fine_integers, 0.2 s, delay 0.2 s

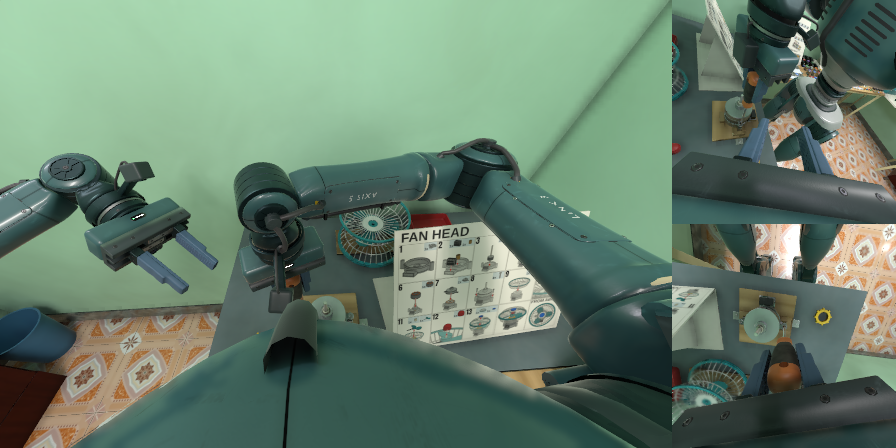R 297 38 1000, -2 0 -100, -28 96 0, 33. L 308 175 1072, -55 -69 -48, -83 50 24, 42. Base. Head -8 48. Camera 107 -11 1372, 66 -9 -74, -14 -99 0
29711,3762,100036,4445,-30880,11,3283,30776,17471,107232,11574,-17387,3762,4214,0,0,0,-1414,8361

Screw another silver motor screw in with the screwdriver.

29658,3846,99733,-7160,-30422,-222,40,30818,17477,107229,11576,-17379,3764,4214,-6,4,-1,-1410,8359
